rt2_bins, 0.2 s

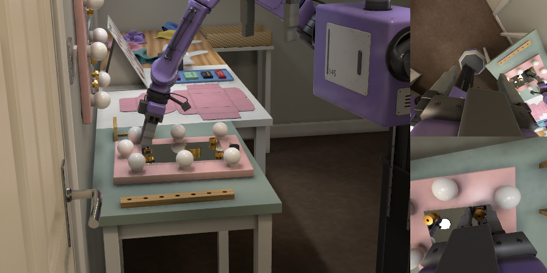R 529 -439 54, 30 -5 -95, -16 -99 0, 35. L 420 180 454, 0 0 -100, 46 -89 0, 94. Base. Camera 968 1364 662, -31 -90 -31, -94 33 -2

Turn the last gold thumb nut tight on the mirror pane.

0 126 129 128 131 148 128 159 128 128 128 128 128 128 0 128 128 128
